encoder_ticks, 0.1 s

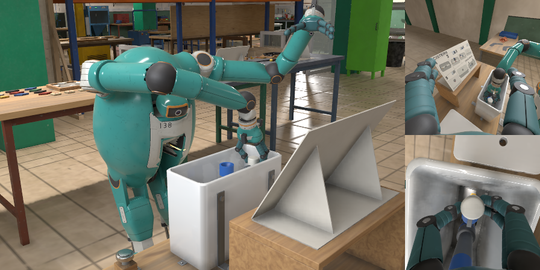R joints 105 22 -95 84 -72 53 -117, 412 130 257, -7 29 -95, 97 22 0, 30, tips 0 -25 144, 12 21 146, -12 23 146. L joints 54 68 18 87 -63 85 -116, 482 325 685, 47 -85 -24, -87 -49 1, 126, tips 0 75 145, 12 -74 147, -12 -74 147. Torso joints 478. Base. Camera 1304 -938 774, -70 65 -29, 68 73 -2
3246,2300,963,3003,1230,2653,721,30,0,-25,144,12,21,146,-12,23,146,2664,2821,2247,3037,1330,3014,724,126,0,75,145,12,-74,147,-12,-74,147,478,0,0,2048

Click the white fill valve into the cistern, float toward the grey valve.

3250,2305,965,3010,1228,2652,727,15,0,9,126,12,-6,134,-12,-6,134,2665,2823,2250,3040,1332,3014,726,126,0,75,145,12,-74,147,-12,-74,147,478,0,0,2048
